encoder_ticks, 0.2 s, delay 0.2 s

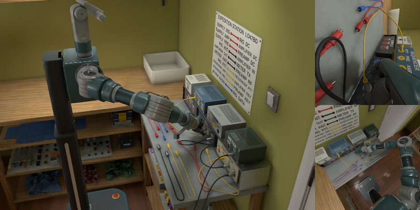R joints 86 45 -125 91 21 -2 3, 620 -131 43, 70 -5 -71, -2 100 -9, 1, tips 18 35 106, 18 57 108, 6 45 62, -11 43 55, -23 42 51. Torso joints 728. Base. Camera 72 -1411 1031, 19 84 -51, 97 -23 -1
3028,2563,626,3082,2289,2024,2084,1,18,35,106,18,57,108,6,45,62,-11,43,55,-23,42,51,728,0,0,2048

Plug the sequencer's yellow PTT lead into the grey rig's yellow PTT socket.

3037,2550,613,3061,2295,2044,2089,0,19,48,101,21,44,102,6,45,62,-10,43,56,-22,42,51,728,0,0,2048
